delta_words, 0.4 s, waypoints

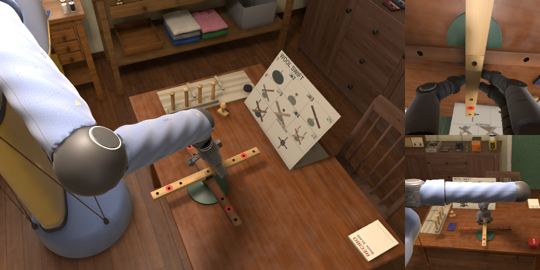R 68 1048 727, 29 94 16, -46 -1 89, 24, tips 0 -23 176, 15 23 178, -15 23 177. Base. Camera 1917, 1 77 64, 100 -1 0

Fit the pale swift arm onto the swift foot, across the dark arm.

R down 10 away 1 tipleft 1 close 15t500526488i500477491m500479492 B500500500
